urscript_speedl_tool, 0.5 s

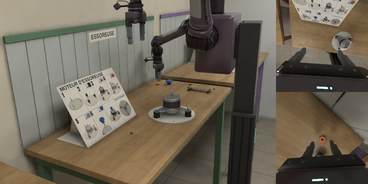R 130 567 2084, -1 100 0, -20 0 98, 52. L -12 167 1283, 0 100 0, 44 0 90, 110. Base. Camera 619, -1 31 95, 100 3 0

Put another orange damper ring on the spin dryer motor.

speedl(in_tool([0.004, 0.000, 0.058, 0.00, 0.00, 0.00]), a=5) # right
rq_move(132) # right
speedl(in_tool([0.000, 0.000, 0.000, 0.00, 0.00, 0.00]), a=5) # left
rq_move(0) # left
set_base([0.000, 0.000, 0.000])
